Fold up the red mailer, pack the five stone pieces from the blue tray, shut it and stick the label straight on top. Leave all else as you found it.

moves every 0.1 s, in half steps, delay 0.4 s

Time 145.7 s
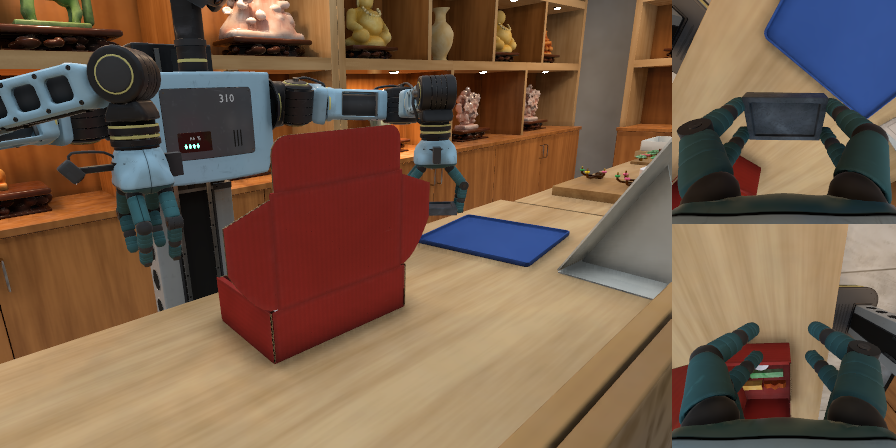C516 R433542395500600500440500580050t518467631i519533631m481533631r481467631e358502400 L542551470501600501597499474079t518549631i519453631m481453631r481549631e539505546

L409498406498556501500
L409498406
L409498406498510501500
L408498404
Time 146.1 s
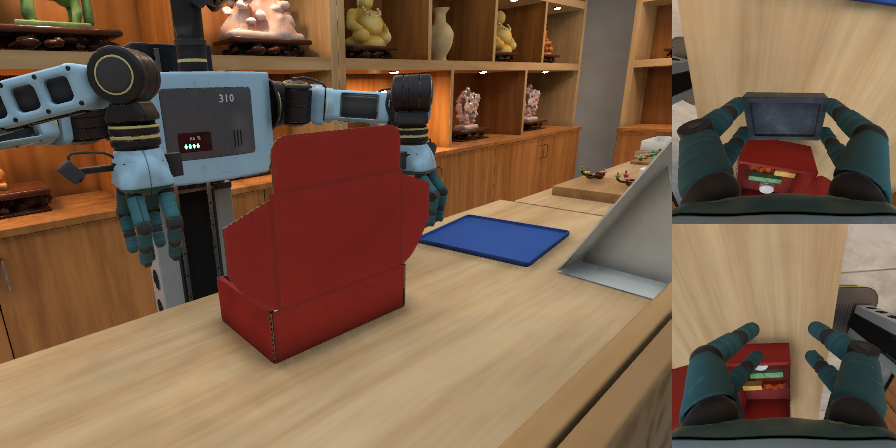C516 R433542395500600500440500580050t518467631i519533631m481533631r481467631e358502400 L527551454501600501571500429079t518549631i519453631m481453631r481549631e539506529

L409502406
L413514413
L438548438
L466582467
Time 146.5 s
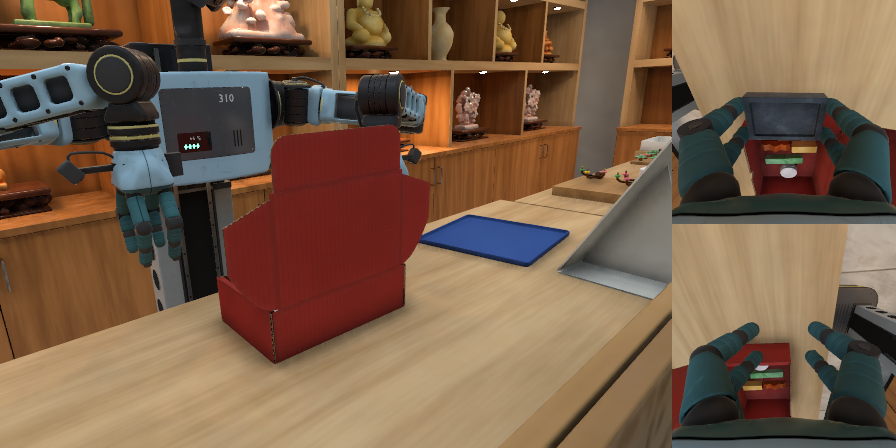C516 R433542395500600500440500580050t518467631i519533631m481533631r481467631e358502400 L514551440500600501561501420079t518549631i519453631m481453631r481549631e536507514

L488608489
L498612501
L502586503
L503554505t500488500i500520499m500519499r500481500
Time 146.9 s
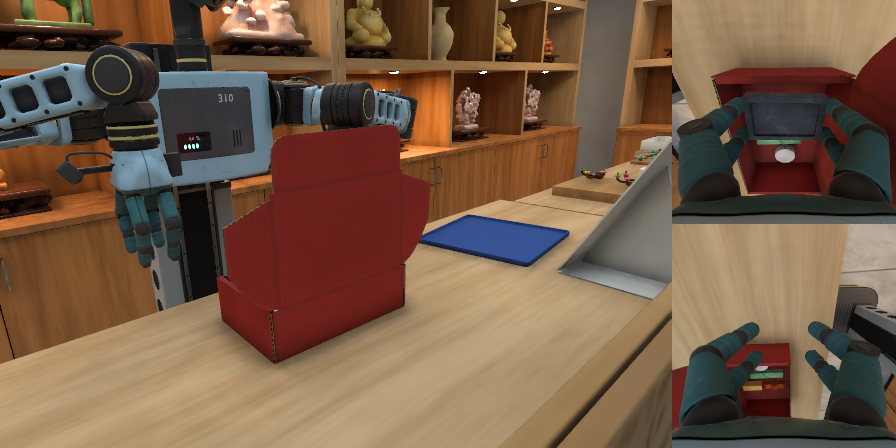C516 R432542394500600500440500580050t518467631i519533631m481533631r481467631e358502400 L500558425500600501560501420079t518549631i519453631m481453631r481549631e526509496

L502524503t500496500i500507500m500507500r500494500
Lt500501500i500499500m500499500r500501500
Lt500503500i500497500m500497500r500503500
Lt500505500i500495500m500495500r500504500
